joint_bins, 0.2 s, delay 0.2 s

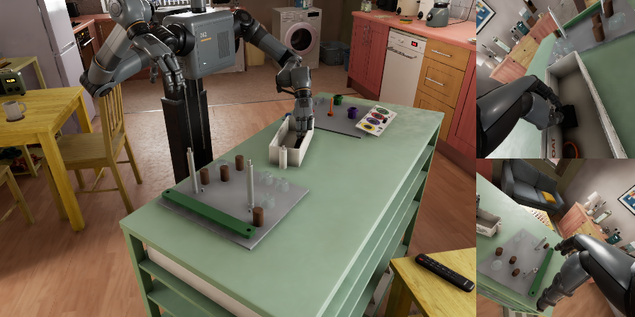R joints -21 66 60 130 85 -97 15, 374 -477 1227, 0 0 -100, 100 0 0, 96, tips 17 -13 122, 29 106 123, 6 107 125, -18 107 121. L joints 42 34 -56 103 43 -59 14, 562 -25 929, 3 2 -100, -60 80 0, 0, tips 17 -35 124, 24 -58 125, 6 -44 67, -13 -42 60. Torso joints 723. Base. Camera 1159 -1085 1512, -57 66 -49, 77 63 -5

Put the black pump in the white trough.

128 128 128 128 128 128 128 255 128 128 128 128 128 128 128 128 128 128 128 128 128 128 128 127 128 128 128 6 128 131 128 128 125 128 128 128 128 128 128 128 128 128 128 128
